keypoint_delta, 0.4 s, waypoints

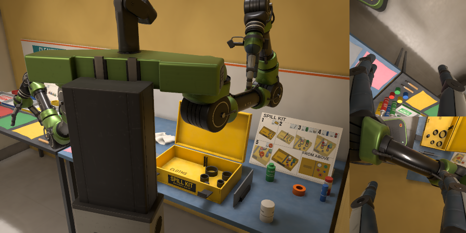R 251 274 1006, 0 100 0, 28 0 96, 126, tips 0 -75 146, 12 74 147, -12 74 147. L -758 614 1450, 1 100 1, -100 1 -7, 126, tips 0 75 145, 12 -74 147, -12 -74 147. Base. Camera 1736, 0 38 93, 100 1 0

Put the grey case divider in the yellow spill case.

R502500506500499500500501500 L502502507500500498500500498 B569512387
